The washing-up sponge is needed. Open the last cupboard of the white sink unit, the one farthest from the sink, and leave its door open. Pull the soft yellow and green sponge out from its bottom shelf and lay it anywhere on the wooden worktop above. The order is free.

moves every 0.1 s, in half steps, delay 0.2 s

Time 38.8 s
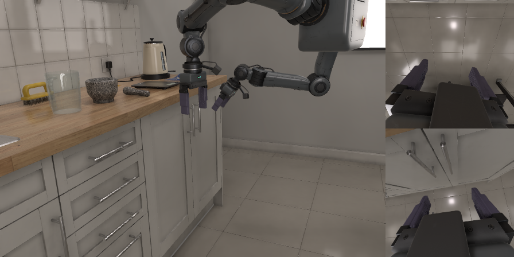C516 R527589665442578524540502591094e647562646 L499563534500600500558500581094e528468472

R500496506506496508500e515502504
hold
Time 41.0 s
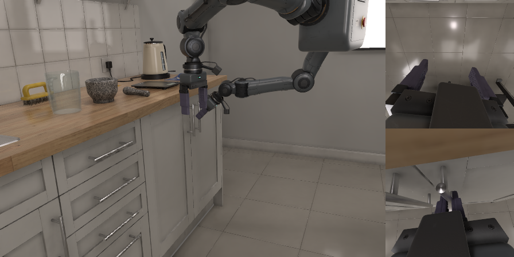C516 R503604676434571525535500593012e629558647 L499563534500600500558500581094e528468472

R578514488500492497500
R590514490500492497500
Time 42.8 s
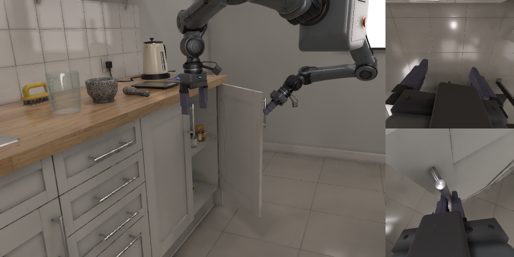C516 R595604688429570491487500599012e708544658 L500563534500600500558500581094e528468472

R567514591501494496500
R560514593501492496500
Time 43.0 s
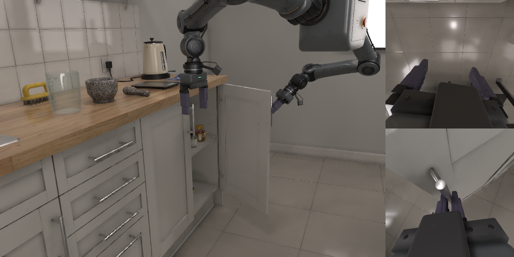C516 R605604696430570488482500598012e711539662 L500563534500600500558500581094e528468472

R554514595502490494500
R548514598502490494500
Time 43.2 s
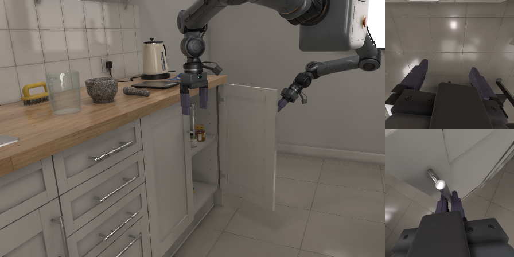C516 R613604704430570484478500597012e713534668 L500563534500600500558500581094e528468472

R541514600501490496500
R534514596501490496524
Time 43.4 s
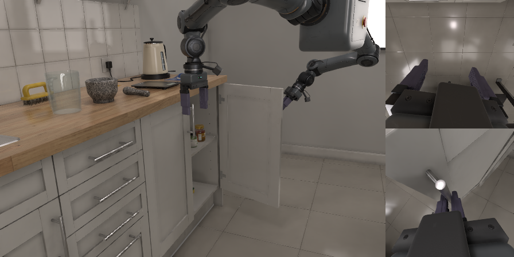C516 R621604714432570480472500596012e712530675 L500563534500600500558500581094e528468472

R521514583502494494500
R509514560502496494500
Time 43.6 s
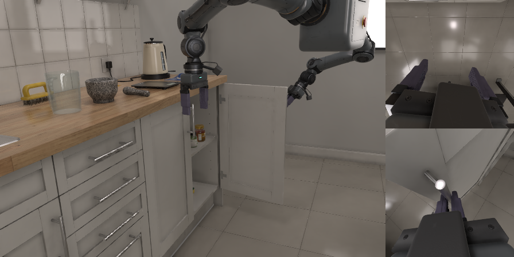C516 R627604724433570476467500594012e709526683 L500563534500600500558500581094e528468472

R496514533
hold
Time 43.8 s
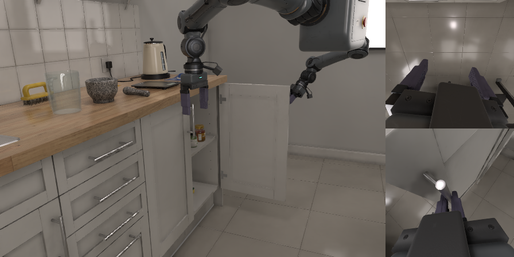C516 R628605731434571475464500593026e705524689 L500563534500600500558500581094e528468472

hold
R503502500
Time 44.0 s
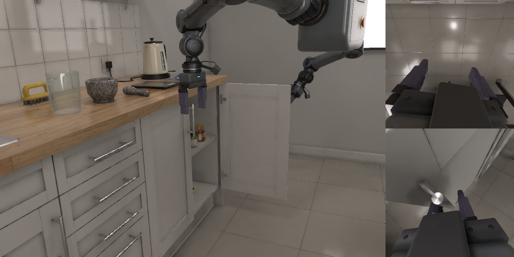C516 R627606732435571475464500593036e703523690 L499563534500600500558500581094e528468472

hold
hold
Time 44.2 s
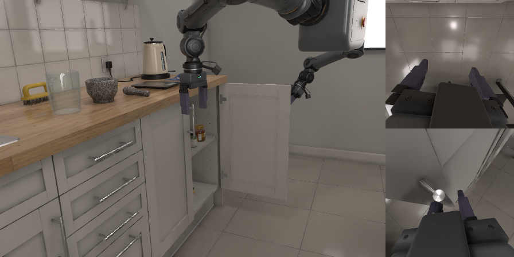C516 R628606732435572476465500594036e704523690 L499563534500600500558500581094e528468472

hold
hold
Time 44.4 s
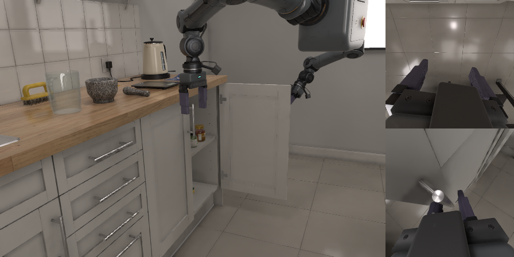C516 R628606732435572476465500594036e704523689 L499563534500600500558500581094e528468472

hold
R524494509
R551486520
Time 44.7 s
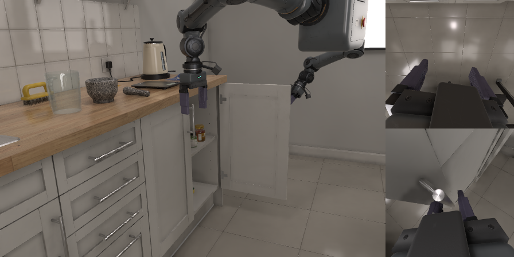C516 R628606732435572476465500594036e704523689 L499563534500600500558500581094e528468472

R578480529
R589480528500502500507
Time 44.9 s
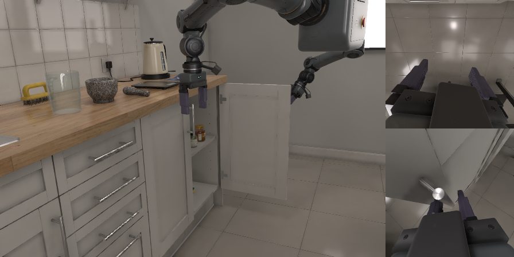C516 R631605733435572476465500594036e705521690 L499563534500600500558500581094e528468472

R578494495500510497500e540494468
R555510457500518494512e558522426
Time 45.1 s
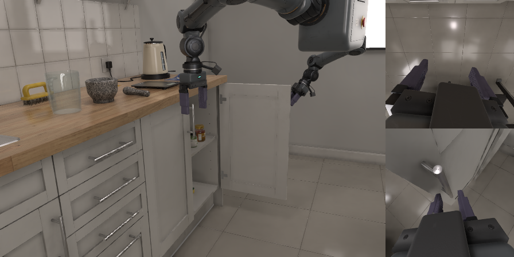C516 R643602737435572476466500594036e708517691 L499563534500600500558500581094e528468472

R519528422500524494500e562540398
R485536412501526493505e550550385
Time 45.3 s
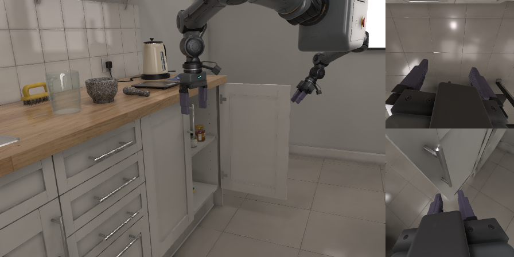C516 R648602735435573479470500595046e714519683 L499563535500600500558500581094e528468472

R470538409501526493500
R468536408501526496505
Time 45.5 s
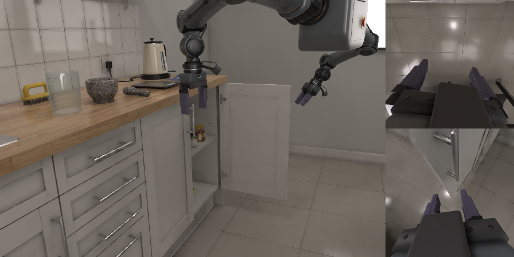C516 R649606726435575485479501598052e720524671 L499563534500600500558500581094e528468472

R468538405501526496500
R467540406501528493507
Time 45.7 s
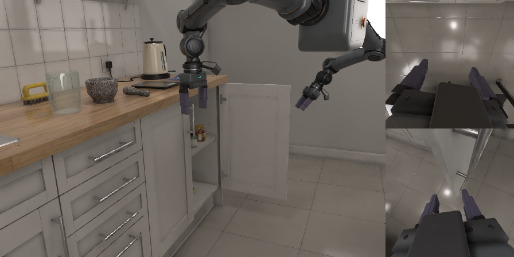C516 R646610716436576492489501599057e722529658 L499563534500600500558500581094e528468472

R456544416501530496500
R447550426500532497509
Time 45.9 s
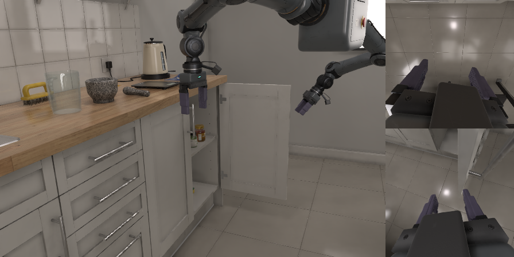C516 R643614705437578499499501600064e723533646 L499563534500600500558500581094e528468472

R435554447501534498500
R424556470503536500508
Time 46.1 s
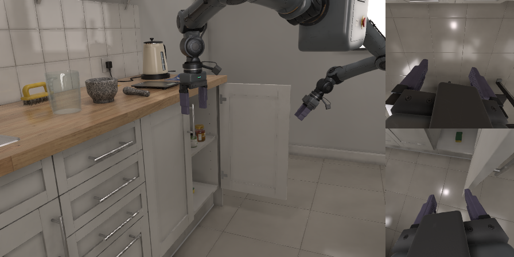C516 R637619697439579506511501599071e720538635 L499563534500600500558500581094e528468472

R416558492503536503500
R412558512503534505508
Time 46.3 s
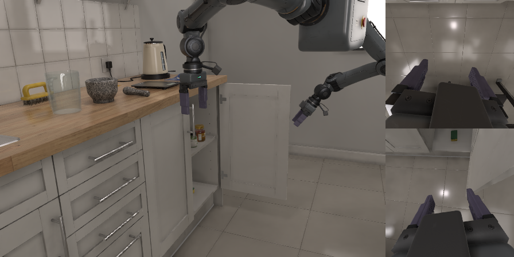C516 R630625692441579515525500597080e714544626 L499563534500600500558500581094e528468472

R411556527504534508500
R416550534505532507504
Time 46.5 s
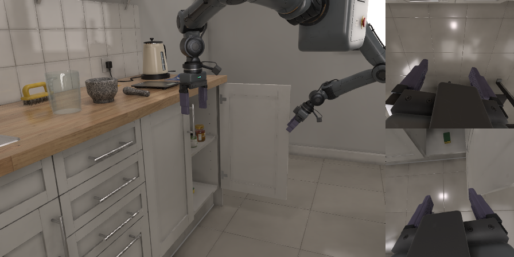C516 R620632691442578524538500593088e704550622 L499563534500600500558500581094e528468472

R430542530503524505500
R449530523502518504500
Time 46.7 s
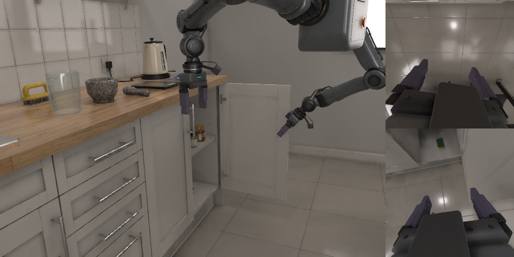C516 R608639696444576534552500586094e694555620 L499563534500600500558500581094e528468472

R476516513502510501500
hold
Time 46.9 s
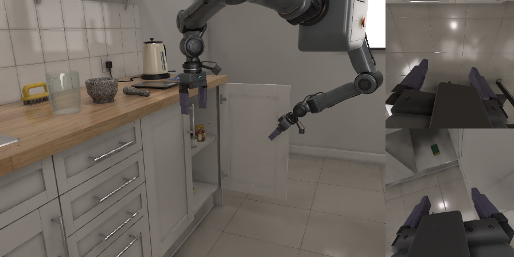C516 R603642698445575537556500583094e687558620 L499563534500600500558500581094e528468472

hold
hold
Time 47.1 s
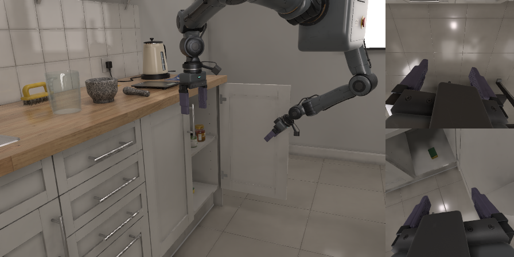C516 R601644699446574539558500581094e686559620 L499563534500600500558500581094e528468472

hold
hold
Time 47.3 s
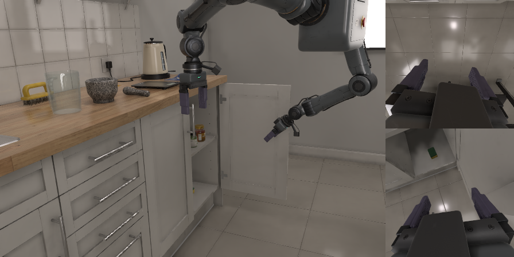C516 R601644699446574539558500581094e686559620 L499563534500600500558500581094e528468472

R500502500 L500502500
R500508500e495508496 L500508500e499500502
R500516500e497516495 L500516500e499510502
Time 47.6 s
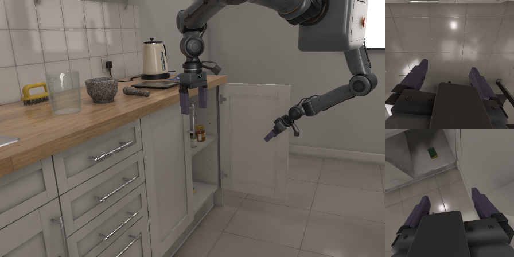C516 R601644699446574539558500581094e686559620 L499563534500600500558500581094e528468472

R500524500e500524497 L500524500e500524500
R500530500e501532498 L500532500e500534500
